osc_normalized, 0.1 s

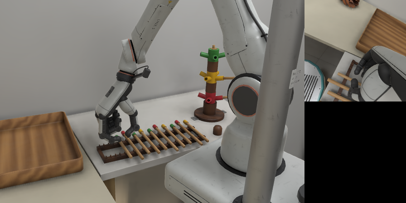R 465 105 57, -26 -20 -94, 26 93 -27, 4, tips 24 48 154, 25 86 157, 8 62 105, -14 57 94, -30 56 85. Base. Camera -327 658 617, 70 -59 -40, -64 -77 2

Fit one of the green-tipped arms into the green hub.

[0.000, 0.002, -0.034, 0.000, 0.000, 0.000, 0.94, 0.000, 0.000, 0.000, 0.000, 0.000, 0.000, 0.000, 0.000, 0.000, 0.000, 0.000, 0.000, 0.000, 0.000, 0.000, 0.000, 0.000, 0.000]
